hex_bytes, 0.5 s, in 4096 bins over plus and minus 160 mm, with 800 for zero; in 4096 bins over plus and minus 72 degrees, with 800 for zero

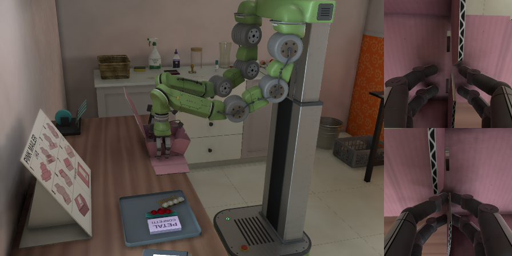R -171 646 1600, -22 98 -5, 22 0 -97, 0, tips 19 -5 147, 18 10 147, -18 6 145, -18 -7 144. L -116 658 1401, -1 100 0, 23 0 -97, 29, tips 18 23 147, 18 -23 146, -18 -23 146, -18 23 147. Base. Camera 1475, 1 36 93, 100 -2 0

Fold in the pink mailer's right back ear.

806800804800800800FFF8008008008008008008008138078007F38097E97EA7AD800800800B07800800800800800800800800800800800800800800800
